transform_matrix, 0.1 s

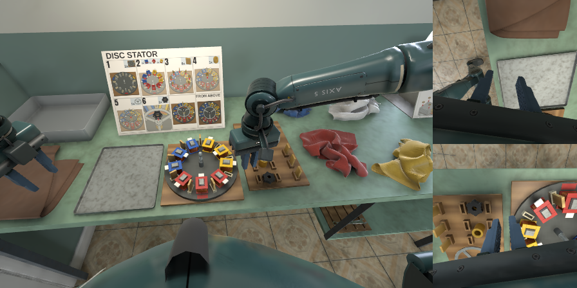R 420 -133 97, 0 0 -100, -20 98 0, 16. L 393 364 148, 1 0 -100, 93 -37 1, 41. Base. Camera 109 -8 509, 69 -7 -72, -11 -99 0
right matrix: -0.980 -0.199 -0.003 0.420 -0.199 0.980 -0.002 -0.133 0.003 -0.001 -1.000 0.097; gripper: 0.016
left matrix: 0.366 0.931 0.005 0.393 0.931 -0.366 -0.003 0.364 -0.001 0.006 -1.000 0.148; gripper: 0.041
base: 0.000 0.000 0.000

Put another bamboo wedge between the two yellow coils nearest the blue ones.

right matrix: -0.994 -0.113 -0.003 0.436 -0.113 0.994 -0.001 -0.195 0.003 -0.001 -1.000 0.095
left matrix: 0.366 0.931 0.005 0.393 0.931 -0.366 -0.002 0.364 0.000 0.006 -1.000 0.148
